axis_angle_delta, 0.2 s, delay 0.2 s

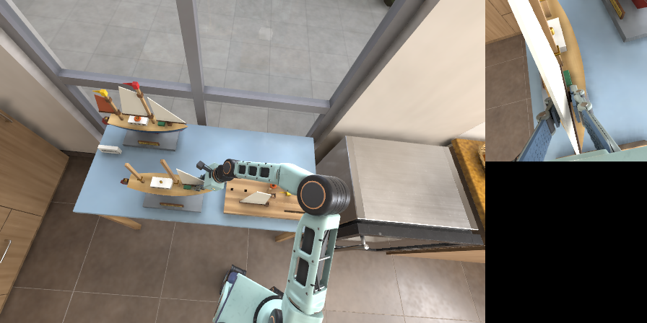R 327 487 123, -22 53 -82, 93 38 0, 18. Base. Camera 102 232 1076, 41 12 -91, 45 -89 8

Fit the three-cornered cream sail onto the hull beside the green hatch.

position: 0.0 0.0 -0.4; gripper: 0.0
base: 0.0 0.0 0.0
